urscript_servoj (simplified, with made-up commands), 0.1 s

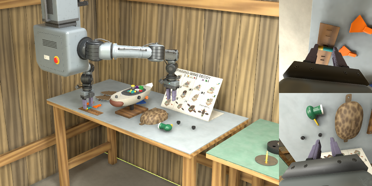R joints 87 50 -104 76 -74 2 117, 537 -400 982, 0 0 -100, 1 100 0, 33. L joints 76 38 -123 108 -53 -22 68, 341 202 831, 0 0 -100, 100 5 0, 48. Torso joints 767. Base. Camera -1512 -1988 1941, 70 63 -34, 67 -74 -1
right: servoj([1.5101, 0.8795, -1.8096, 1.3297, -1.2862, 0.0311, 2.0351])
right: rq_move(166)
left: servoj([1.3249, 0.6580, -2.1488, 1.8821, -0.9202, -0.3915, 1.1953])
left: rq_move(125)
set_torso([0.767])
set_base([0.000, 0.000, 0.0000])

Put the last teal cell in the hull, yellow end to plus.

left: servoj([1.3524, 0.6611, -2.1292, 1.9123, -0.9614, -0.3789, 1.2265])
left: rq_move(152)
set_base([0.000, 0.000, -0.0001])
